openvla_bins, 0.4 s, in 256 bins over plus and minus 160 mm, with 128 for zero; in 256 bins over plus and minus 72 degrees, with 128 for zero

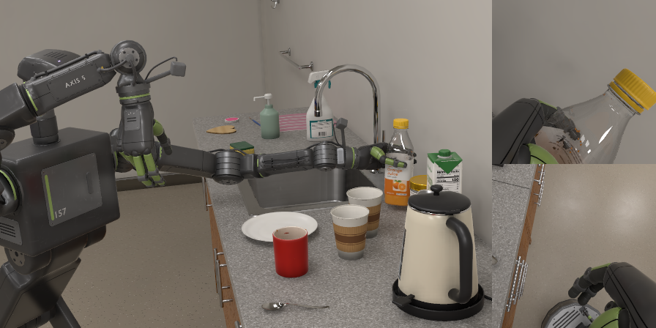R -167 2 1329, 32 63 71, -19 77 -61, 64, tips 15 7 124, 23 86 125, 6 86 125, -10 40 66, -22 39 59. L 439 -12 1814, 84 28 -47, -54 32 -78, 47, tips 13 -13 124, 21 -77 125, 4 -73 130, -12 -79 122, -27 -86 110. Camera 696, -7 -95 -29

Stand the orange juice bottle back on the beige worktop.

128 128 128 128 128 128 170 128 128 128 128 128 128 128 128 128 128 128 128 128 128 128 132 136 132 128 129 126 87 129 128 128 128 128 128 128 128 128 128 128 127 128 128 128
